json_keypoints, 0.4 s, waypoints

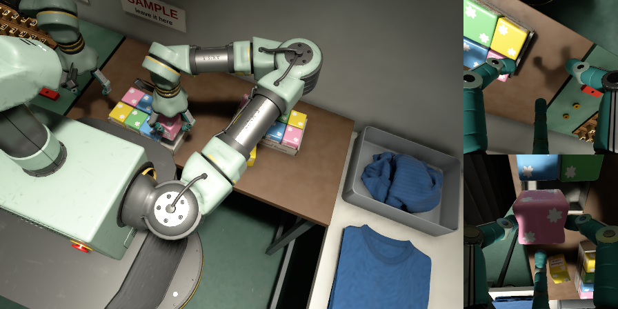R 320 -59 149, 0 0 -100, 83 -56 0, 59, tips 0 -38 147, 33 20 147, -31 18 146. L 329 199 165, 0 0 -100, -82 57 0, 69, tips 0 43 147, 37 -21 147, -37 -21 147. Base. Camera -80 -315 907, 44 8 -90, 36 -93 9
{"right": {"points": [320.1, -58.5, 269.0, 287.8, -36.6, 148.9, 352.7, -81.0, 149.0], "thumb": [0.0, -37.5, 146.9], "index": [33.1, 19.9, 146.9], "middle": [-31.0, 17.9, 146.4]}, "left": {"points": [328.6, 199.5, 285.1, 291.8, 224.6, 165.1, 365.2, 173.8, 165.2], "thumb": [0.0, 42.7, 146.7], "index": [37.0, -21.3, 146.8], "middle": [-36.9, -21.2, 147.1]}, "base": [0.0, 0.0, 0.000]}

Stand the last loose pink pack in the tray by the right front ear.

{"right": {"points": [318.5, -55.2, 255.1, 287.9, -32.7, 135.0, 349.1, -78.6, 135.1], "thumb": [0.0, -36.2, 146.6], "index": [31.5, 18.3, 146.6], "middle": [-30.8, 17.9, 146.4]}, "left": {"points": [328.4, 200.5, 284.6, 291.4, 225.7, 164.7, 364.9, 174.8, 164.6], "thumb": [0.0, 42.8, 146.7], "index": [37.1, -21.3, 146.8], "middle": [-37.0, -21.2, 147.0]}, "base": [0.3, -0.4, 0.000]}
